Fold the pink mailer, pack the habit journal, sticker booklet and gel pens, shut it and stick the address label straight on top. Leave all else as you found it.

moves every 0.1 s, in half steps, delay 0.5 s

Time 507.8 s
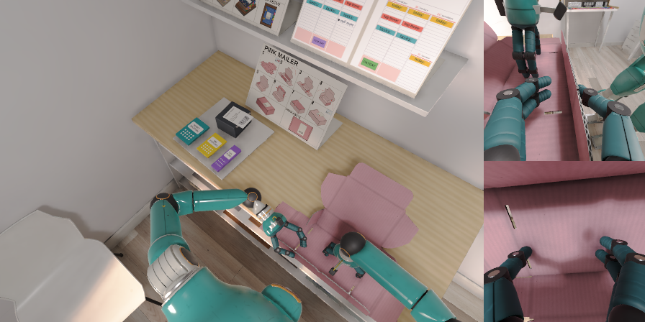C557 R561793336505600507427499568102t500440645i512561645m488557647e601723272 L521785346563539433426504433035t500524644i512472647m488472646e412746370

L534486547512504512500
Ri500498501 L554484528512506512500
L566486504511508510500
L566492485510508508500
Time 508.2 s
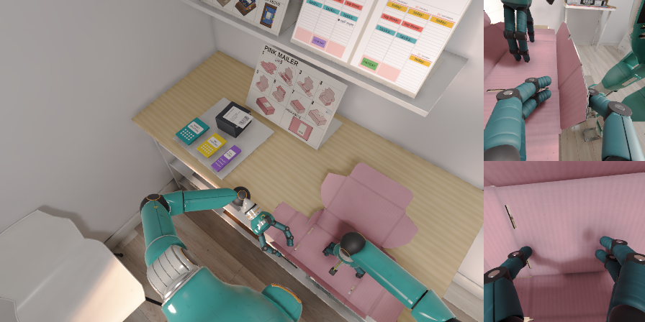C557 R561793336505600507427499568101t500440645i512561645m488557647e601723272 L510789350561542432426499433038t500527645i512472647m488472646e406743369

Rt500502500 L558498472511508507500e556494522
L550500460512508509500
L540504450512508509500
L527508444510508508500t500499500
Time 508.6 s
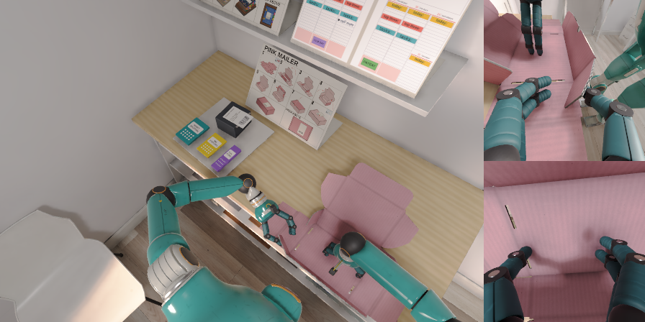C557 R561793336505600507427499568101t500440645i512561645m488557647e601723272 L515786359555552434424499435041t500530646i512472647m488472646e414739375

Rm500501500 L513514448509508506500
L503516456508508505500
L500512474
L500500496t500501500
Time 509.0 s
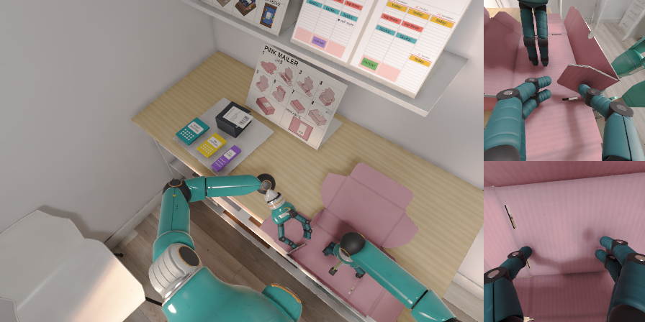C557 R561793336505600507427499568102t500440645i512561645m488557647e601723272 L527785354547560436420499440040t500530646i512472647m488472646e427738380

L496470528496492498500
Ri500498502 L488442557492484495500t500502500
L467440572489480493500
L449458574483480487500
